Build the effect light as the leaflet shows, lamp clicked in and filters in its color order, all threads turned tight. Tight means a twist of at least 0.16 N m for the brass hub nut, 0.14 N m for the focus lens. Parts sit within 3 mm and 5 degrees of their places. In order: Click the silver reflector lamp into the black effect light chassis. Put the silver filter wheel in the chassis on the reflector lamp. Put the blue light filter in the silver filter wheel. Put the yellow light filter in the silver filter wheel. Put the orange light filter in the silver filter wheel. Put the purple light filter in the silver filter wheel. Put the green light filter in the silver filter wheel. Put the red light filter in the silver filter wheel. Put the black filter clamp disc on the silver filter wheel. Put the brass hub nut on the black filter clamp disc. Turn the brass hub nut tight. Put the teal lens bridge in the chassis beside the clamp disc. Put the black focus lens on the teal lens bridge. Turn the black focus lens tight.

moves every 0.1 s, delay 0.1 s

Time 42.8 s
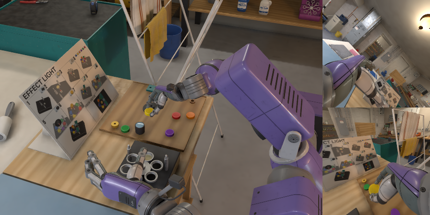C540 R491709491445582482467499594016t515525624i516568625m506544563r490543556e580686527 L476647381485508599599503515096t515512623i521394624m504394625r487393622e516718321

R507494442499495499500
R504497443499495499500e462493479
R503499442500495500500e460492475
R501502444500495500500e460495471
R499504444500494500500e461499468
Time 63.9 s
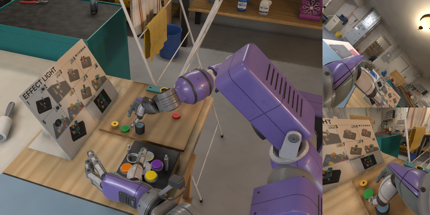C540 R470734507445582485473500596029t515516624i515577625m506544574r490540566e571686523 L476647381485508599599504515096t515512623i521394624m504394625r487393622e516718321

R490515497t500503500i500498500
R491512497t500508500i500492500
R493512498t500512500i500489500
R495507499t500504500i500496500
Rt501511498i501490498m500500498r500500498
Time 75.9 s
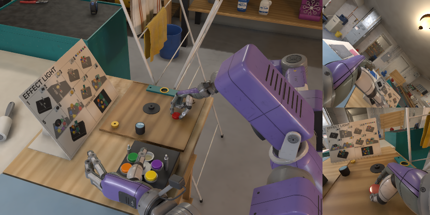C540 R516743526458575448423500564016t515525624i515568625m506544569r490540561e628689529 L476647381485508599599504515096t515512623i521394624m504394625r487393622e516718320

R497475493m500500497r500501497
R492472479
R487477464m500500497r500501498
R483482454
R482485450
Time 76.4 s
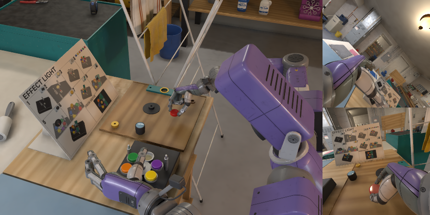C540 R513733518458575449423500564016t515525624i516568625m506544565r490541557e627688529 L476647381485508599599504515096t515512623i521394624m504394625r487393622e516718320

R482486449m500501499r500501499e472503506
R482487450e467501505
R481486449
R482487449
R482487450
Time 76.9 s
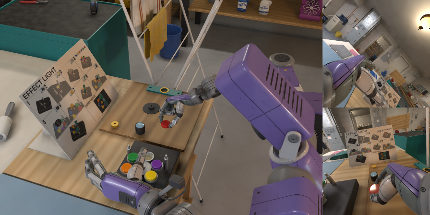C540 R504726492458575449423500564017t515525624i516568625m506545563r490543556e613690531 L476647381485508599599504515096t515512623i521394624m504394625r487393622e516718320

R482487450
R482487450e447499493
R482487451e446496489
R482487450e445496485
R483489452e447497481
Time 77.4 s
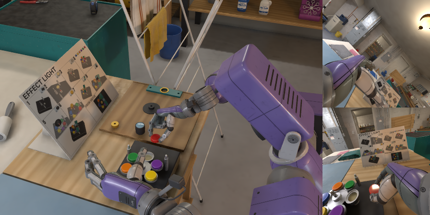C540 R495719467458575449423500564017t515525624i516568625m506545563r490543556e588690529 L476647381485508598599503515096t515512623i521394624m504394625r487393622e516718320

R487501464e462502485
R492511478
R497510491
R499504497
hold
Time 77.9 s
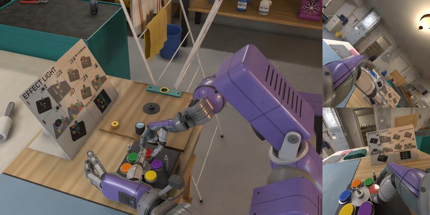C540 R489719451458575449423500564017t515524624i516568625m506545563r490543556e570691522 L476647381485508599599503515096t515512623i521394624m504394625r487393622e516718320

hold
R501502500499500500500
R502505501
R502506501499500500500
R501506500
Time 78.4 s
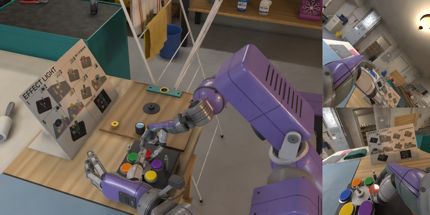C540 R489720451458574448423501564017t515525624i516568625m506545563r490543556e570692522 L476647381485508599599504515096t515512623i521394624m504394625r487393622e516718320

R500504500
hold
R500501500
Rt503519495i502483495
hold
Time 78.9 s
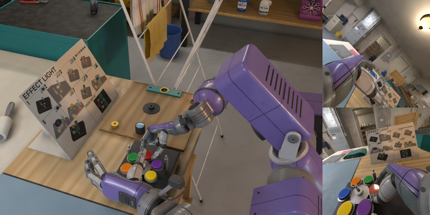C540 R489722451458574448423501564017t515524624i516568625m506545563r490543556e571693523 L476647381485508599599504515096t515512623i521394624m504394625r487393622e516718320

R499500500500498500500
R498500501500496500500
hold
R499500501
hold
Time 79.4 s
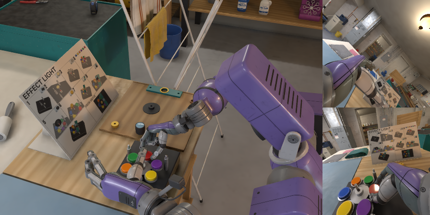C540 R489722451460574446421501561017t516525624i516568625m506545563r490543556e572693523 L476647381485508599599504515096t515512623i521394624m504394625r487393622e516718320

hold
R500501500t501510498i501491498
Rt500499500i500499500
Ri500501500
Rt500498500i500501500
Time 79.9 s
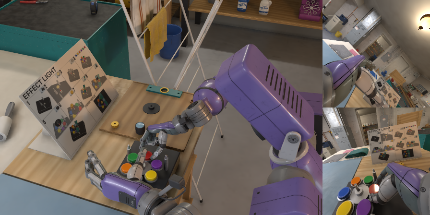C540 R489722451460574446421501561019t516523624i515569625m506545563r490543556e572694523 L476647381485508599599504515096t515512623i521394624m504394625r487393622e516718320

R500498500t500499500i500502500
R500495501t500499500
R500485503t500499500i500502500
R501477508500501500500t500501500i500499500m500499503r500499502
R502482526500504501500t499500500i500501500m500499507r500498506e518488508
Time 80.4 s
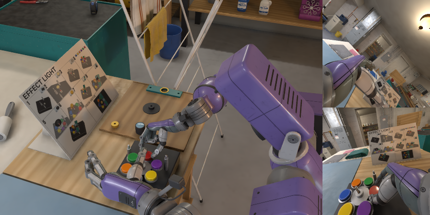C540 R489718452459574446421501561022t516521624i515571625m506545563r490543556e572692523 L476647381485508599599504515096t515512623i521394624m504394625r487393622e516718320

R504497543500506501500m500498507r500498508e533496514
R506507554499508501500m500499507r500498506e543501516
R507512556499508500500m500500505r500499504e541504512
R506513556500508500500m500500502r500500503e540503510
R506514556500509501500m500501502e539503508
